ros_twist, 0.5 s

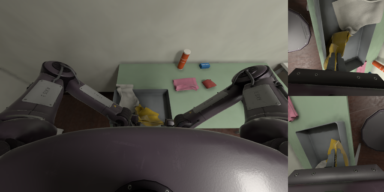R 254 -145 181, 46 1 -89, -88 12 -46, 4. L 277 48 189, 44 -16 -88, 88 -11 46, 5. Base. Head 0 62. Camera 119 -1 851, 47 0 -88, 0 -100 0

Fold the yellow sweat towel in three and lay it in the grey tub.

right_twist: {linear: {x: -0.007, y: 0.005, z: -0.036}, angular: {x: -0.03, y: -0.08, z: 0.02}}
right_gripper: {position: 0.006}
left_twist: {linear: {x: -0.008, y: 0.007, z: -0.036}, angular: {x: 0.00, y: -0.08, z: 0.01}}
left_gripper: {position: 0.000}
cmd_vel: {linear: {x: 0.000, y: 0.000}, angular: {z: 0.000}}
head: {pan: 0.00, tilt: 0.00}
